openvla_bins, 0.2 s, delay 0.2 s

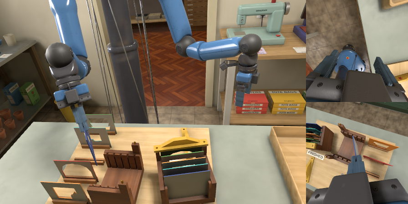R -208 76 688, 30 95 7, -92 31 -23, 1. L 370 -21 940, 11 82 57, -55 52 -65, 94. Base. Camera 675, -11 -82 -57

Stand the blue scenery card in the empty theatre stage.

133 133 120 132 152 144 1 128 128 128 128 128 128 255 128 128 128
